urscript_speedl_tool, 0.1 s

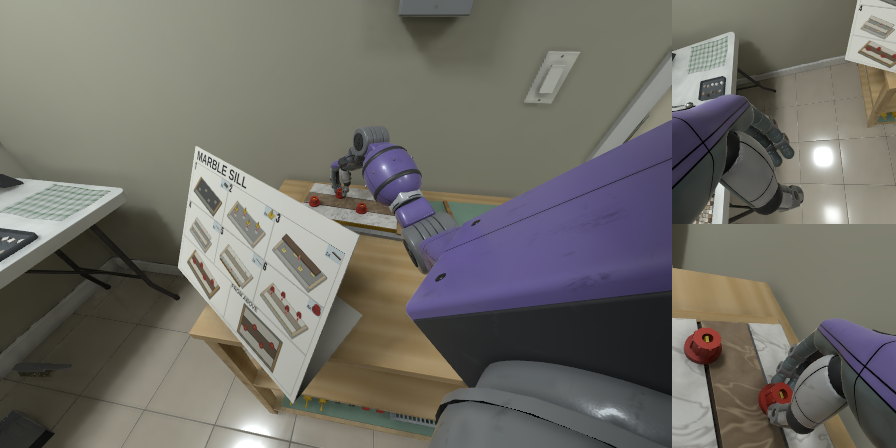R 17 412 634, 0 100 0, -54 0 84, 17, tips 15 31 124, 24 63 126, 6 63 126, -10 41 63. L -538 24 1, 14 91 -40, 30 -42 -86, 30, tips 15 -24 125, 23 -69 125, 6 -69 125, -10 -40 66. Base. Head -49 41. Camera 459, 0 66 75, 100 0 0

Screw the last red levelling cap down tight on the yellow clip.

speedl(in_tool([0.000, -0.004, -0.002, -0.01, 0.00, 1.62]), a=5) # right
rq_move(250) # right
set_thumb([0.000, 0.000, 0.000]) # right
set_index([0.000, 0.000, 0.000]) # right
set_middle([0.000, 0.000, 0.000]) # right
set_ring([0.000, 0.000, 0.000]) # right
speedl(in_tool([0.000, 0.000, 0.000, 0.00, 0.00, 0.00]), a=5) # left
rq_move(176) # left
set_thumb([0.000, 0.000, 0.000]) # left
set_index([0.000, 0.000, 0.000]) # left
set_middle([0.000, 0.000, 0.000]) # left
set_ring([0.000, 0.000, 0.000]) # left
set_base([0.000, 0.000, 0.00])
set_head([0.00, 0.00])
